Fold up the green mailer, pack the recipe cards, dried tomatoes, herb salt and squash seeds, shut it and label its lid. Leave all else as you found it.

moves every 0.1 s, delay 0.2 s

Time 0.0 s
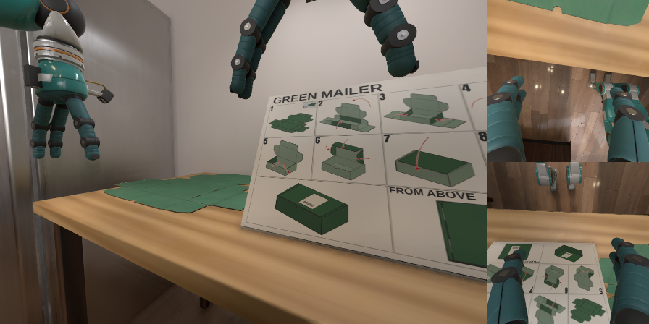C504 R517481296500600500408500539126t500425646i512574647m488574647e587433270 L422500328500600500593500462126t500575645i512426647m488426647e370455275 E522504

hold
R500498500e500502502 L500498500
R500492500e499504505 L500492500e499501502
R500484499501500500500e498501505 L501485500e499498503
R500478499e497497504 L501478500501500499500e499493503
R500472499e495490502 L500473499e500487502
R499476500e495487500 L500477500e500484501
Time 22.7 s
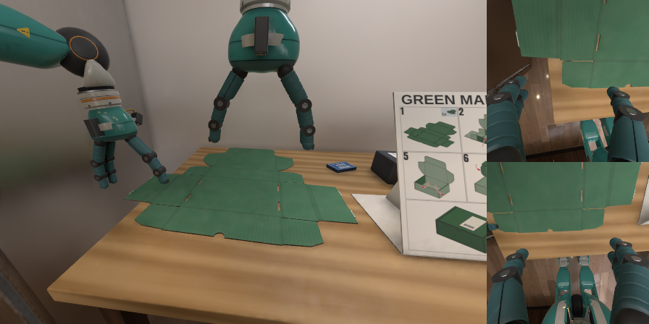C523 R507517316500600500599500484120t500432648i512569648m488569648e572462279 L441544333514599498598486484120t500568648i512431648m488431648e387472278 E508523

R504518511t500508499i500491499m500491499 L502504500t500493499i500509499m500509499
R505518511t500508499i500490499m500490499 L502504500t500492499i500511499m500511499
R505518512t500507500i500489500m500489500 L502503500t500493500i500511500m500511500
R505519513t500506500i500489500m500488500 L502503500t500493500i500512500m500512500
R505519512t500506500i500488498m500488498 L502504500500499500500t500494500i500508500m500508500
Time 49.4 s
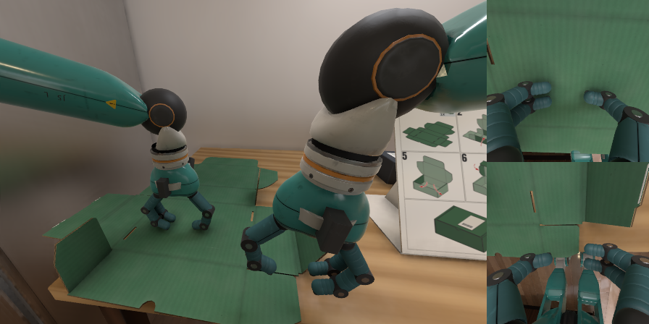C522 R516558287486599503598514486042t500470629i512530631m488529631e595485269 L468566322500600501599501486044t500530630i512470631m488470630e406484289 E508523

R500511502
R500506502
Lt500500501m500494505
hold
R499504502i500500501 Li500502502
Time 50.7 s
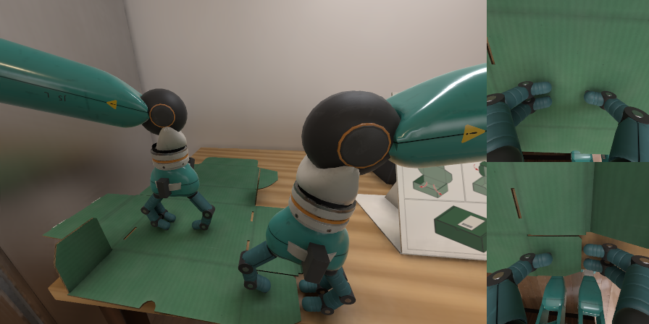C522 R515568289487599502598513486042t500470629i512529630m488529630e592491270 L468566322499600501599501486043t500531629i512470631m488470630e406484289 E508523

R494502502m500498502
R495500502i500497501m500497502
R496497502i500495501m500496501
R496494502i500494500m500495500 Lt500498501
R495490502i500493499m500494499
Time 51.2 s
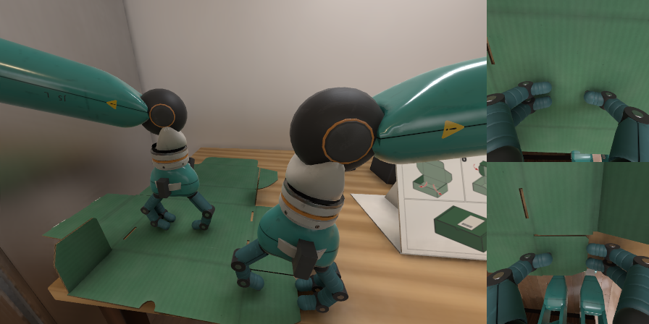C522 R513567289488599502598512486046t500470629i512533632m488533632e590491271 L468566322499600501599501486043t500531629i512470631m488470630e406484289 E508523

R494487502m500493498
R492486502i500492497m500492498
R490484503500499503500i500491497 Lm500496505
R487482503500499505500m500491497
R484483503501500507500i500490496m500490497 Li500503502
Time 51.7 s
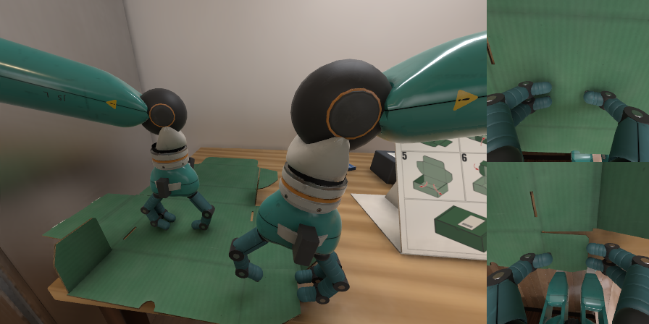C522 R512562289487599502598513486045t500470629i512533633m488533633e591488271 L468566322499600501599501486043t500530629i512470631m488470630e406484289 E508523

R485487503501500508500i500489496m500490497
R503501501500499507500
R523517498m500492499e526505484
R523529498m500496500
R511531500i500503501m500503501
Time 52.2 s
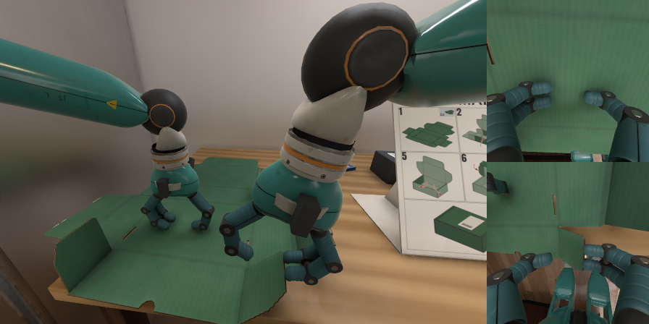C522 R510554289478597503596523486039t500470629i512526629m488526629e595486270 L468566322499600501599501486042t500530629i512471631m488470630e406484289 E508523

R499523501500500501500i500506502m500506501
R492510503m500506501
R487503503i500504501m500504501
R486500504i500502501
R489492503
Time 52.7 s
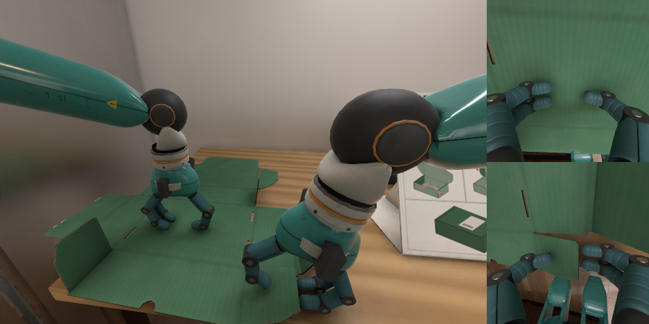C522 R515566289475597503596525487039t500470629i512527630m488527630e598492266 L468566322499600501599501486042t500530629i512471631m488471630e406484289 E508523

R492482503500500502500
R488475503500500505500
R482473504501500508500
R475478504501500510500 Li500502501
R470484505501500511500
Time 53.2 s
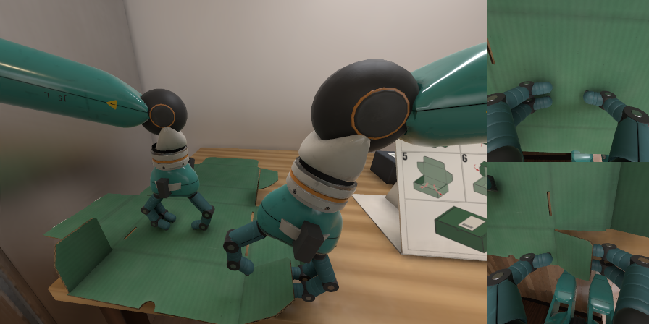C522 R508559290472596504595528487042t500470629i512529631m488529631e595490268 L468566322499600501599501486042t500530629i512471631m488471630e406484289 E508523

R467494506502500513500 Li500501501
R467503506502500515500
R472512506502500517500 Lt500500501
R478518506502500518500i500499499
R485521504502500517500e506528484
